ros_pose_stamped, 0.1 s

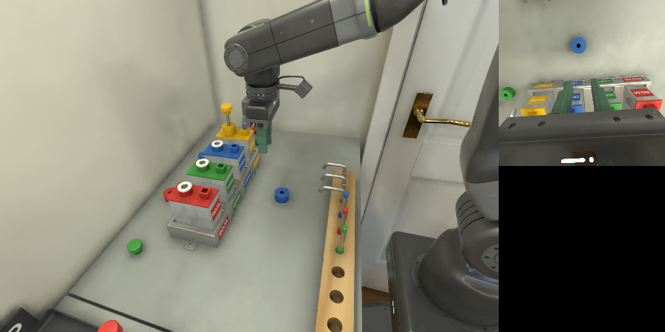R 496 -128 179, 0 -1 -100, -1 100 -1, 28. Base. Camera 342 376 516, 29 -74 -61, -95 -32 -7
pose: {position: {x: 0.4959, y: -0.1276, z: 0.1786}, orientation: {x: -0.005, y: 1.000, z: -0.004, w: 0.000}}
gripper: {position: 0.0279}
base: {forward: 0.0000, left: 0.0000, turn_left: 0.000}

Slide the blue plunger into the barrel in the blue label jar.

pose: {position: {x: 0.4460, y: -0.1172, z: 0.1742}, orientation: {x: -0.005, y: 1.000, z: -0.004, w: -0.001}}
base: {forward: 0.0000, left: 0.0001, turn_left: 0.000}
